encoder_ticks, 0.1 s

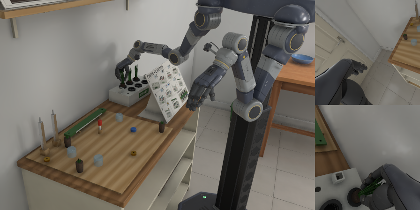R joints 88 42 -15 43 42 -62 -59, 257 -731 137, 0 0 -100, 88 -47 0, 11, tips 15 32 125, 25 56 126, 6 59 126, -10 41 61, -21 40 55. L joints -13 26 1 126 -8 -116 5, 428 144 384, 0 0 -100, -100 0 0, 96, tips 15 12 123, 21 -106 124, 4 -106 125, -13 -107 122, -28 -104 102. Torso joints 834. Base. Camera 1129 804 835, -54 -71 -45, -81 58 5
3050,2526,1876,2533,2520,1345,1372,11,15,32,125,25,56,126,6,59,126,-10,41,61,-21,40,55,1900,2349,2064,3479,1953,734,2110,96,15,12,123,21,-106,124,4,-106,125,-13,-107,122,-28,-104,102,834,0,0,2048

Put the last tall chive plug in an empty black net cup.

3048,2525,1878,2524,2523,1354,1364,0,16,39,123,24,51,124,6,57,124,-10,41,61,-21,40,55,1900,2349,2064,3479,1953,734,2110,96,15,12,123,21,-106,124,4,-106,125,-13,-107,122,-28,-104,102,834,0,0,2048
